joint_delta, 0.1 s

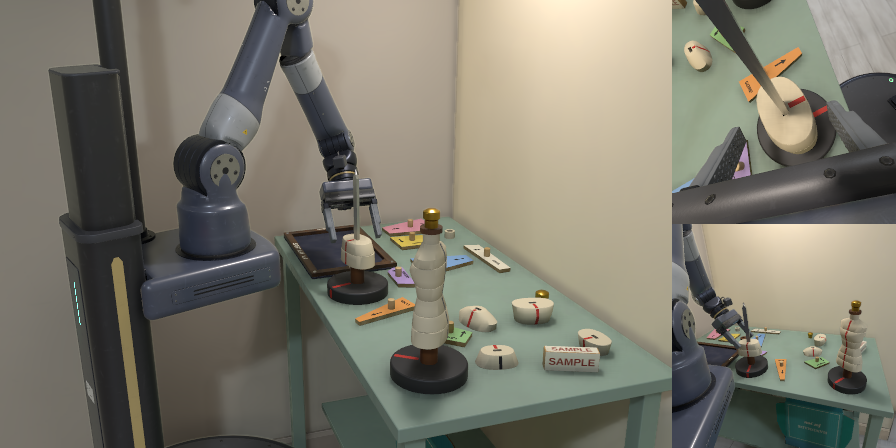R joints -6 38 115 135 -57 150, 338 -103 128, -21 -62 -76, -95 32 1, 89. Torso joints 487. Base. Camera -508 -1314 638, 52 79 -31, 83 -56 -2

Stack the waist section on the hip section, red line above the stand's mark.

R497482426565427444500 B500500500
